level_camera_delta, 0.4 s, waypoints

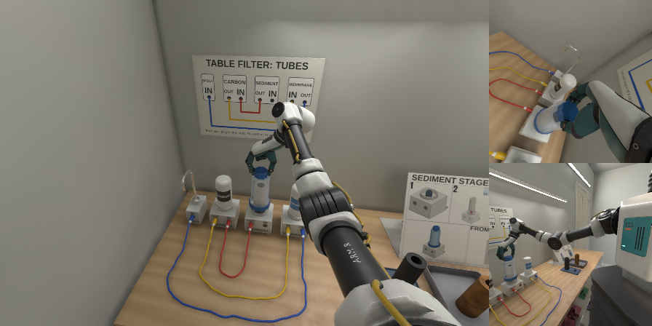R 58 467 654, 0 100 0, -97 0 23, 36, tips 15 22 124, 24 73 125, 6 73 125, -10 43 56, -22 42 51. Base. Head -36 33. Camera 725, 0 55 83, 100 0 0

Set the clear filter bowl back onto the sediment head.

R500522499500490500485t504535488i498482495m500483494r500500500l500500500 B500500500
